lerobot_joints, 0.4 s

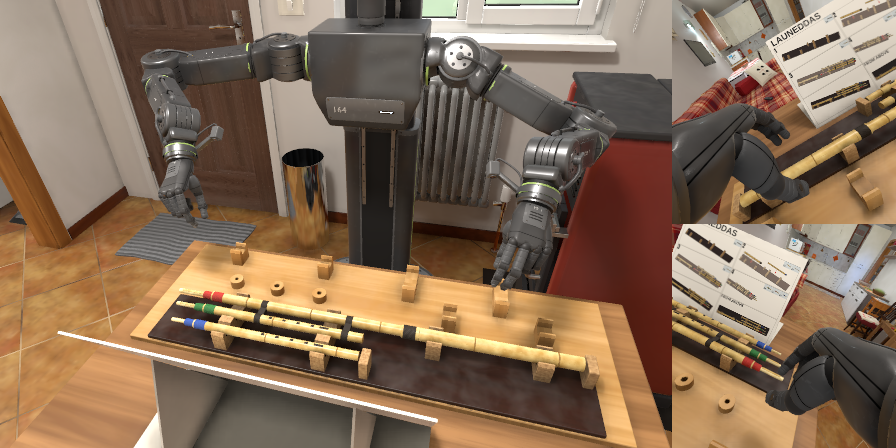R joints 83 74 -90 117 61 -40 62, 532 -243 164, 13 37 -92, 99 -1 13, 12, tips 12 22 105, 13 57 106, 5 37 62, -8 34 55, -18 33 50. L joints 30 64 -23 108 59 -54 33, 564 317 160, 22 -26 -94, -97 0 -22, 52, tips 12 -7 104, 20 -71 105, 5 -71 105, -8 -34 55, -18 -33 50. Torso joints 650. Base. Camera 1132 227 632, -78 -25 -57, -27 96 -4
{"right_j1.pos": 83.0, "right_j2.pos": 74.2, "right_j3.pos": -89.7, "right_j4.pos": 117.4, "right_j5.pos": 61.0, "right_j6.pos": -40.5, "right_j7.pos": 62.1, "right_grip.pos": 15, "right_thumb_x.pos": 12.3, "right_thumb_y.pos": 21.9, "right_thumb_z.pos": 104.8, "right_index_x.pos": 12.6, "right_index_y.pos": 56.7, "right_index_z.pos": 105.6, "right_middle_x.pos": 5.2, "right_middle_y.pos": 36.7, "right_middle_z.pos": 62.1, "right_ring_x.pos": -8.3, "right_ring_y.pos": 34.3, "right_ring_z.pos": 55.4, "right_little_x.pos": -17.8, "right_little_y.pos": 32.8, "right_little_z.pos": 50.3, "left_j1.pos": 29.8, "left_j2.pos": 63.9, "left_j3.pos": -23.4, "left_j4.pos": 107.8, "left_j5.pos": 59.3, "left_j6.pos": -53.9, "left_j7.pos": 32.7, "left_grip.pos": 65, "left_thumb_x.pos": 12.2, "left_thumb_y.pos": -6.6, "left_thumb_z.pos": 104.4, "left_index_x.pos": 19.7, "left_index_y.pos": -71.3, "left_index_z.pos": 105.3, "left_middle_x.pos": 5.0, "left_middle_y.pos": -71.4, "left_middle_z.pos": 105.3, "left_ring_x.pos": -8.1, "left_ring_y.pos": -33.5, "left_ring_z.pos": 55.0, "left_little_x.pos": -17.8, "left_little_y.pos": -32.7, "left_little_z.pos": 49.9, "t1.pos": 650.0, "forward.pos": 0.0, "left.pos": 0.0, "turn_left.pos": 0.0}

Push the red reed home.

{"right_j1.pos": 83.0, "right_j2.pos": 74.1, "right_j3.pos": -89.7, "right_j4.pos": 117.4, "right_j5.pos": 60.9, "right_j6.pos": -40.5, "right_j7.pos": 62.2, "right_grip.pos": 15, "right_thumb_x.pos": 12.4, "right_thumb_y.pos": 21.7, "right_thumb_z.pos": 104.8, "right_index_x.pos": 12.0, "right_index_y.pos": 56.1, "right_index_z.pos": 105.6, "right_middle_x.pos": 5.0, "right_middle_y.pos": 36.8, "right_middle_z.pos": 62.3, "right_ring_x.pos": -8.3, "right_ring_y.pos": 34.3, "right_ring_z.pos": 55.4, "right_little_x.pos": -17.5, "right_little_y.pos": 32.7, "right_little_z.pos": 50.4, "left_j1.pos": 29.2, "left_j2.pos": 64.7, "left_j3.pos": -23.1, "left_j4.pos": 108.2, "left_j5.pos": 60.2, "left_j6.pos": -53.7, "left_j7.pos": 32.5, "left_grip.pos": 65, "left_thumb_x.pos": 12.7, "left_thumb_y.pos": -6.5, "left_thumb_z.pos": 104.3, "left_index_x.pos": 19.6, "left_index_y.pos": -71.2, "left_index_z.pos": 105.4, "left_middle_x.pos": 5.0, "left_middle_y.pos": -70.7, "left_middle_z.pos": 105.3, "left_ring_x.pos": -8.1, "left_ring_y.pos": -33.6, "left_ring_z.pos": 55.1, "left_little_x.pos": -17.6, "left_little_y.pos": -32.7, "left_little_z.pos": 50.0, "t1.pos": 650.0, "forward.pos": -0.1, "left.pos": 0.0, "turn_left.pos": 0.0}
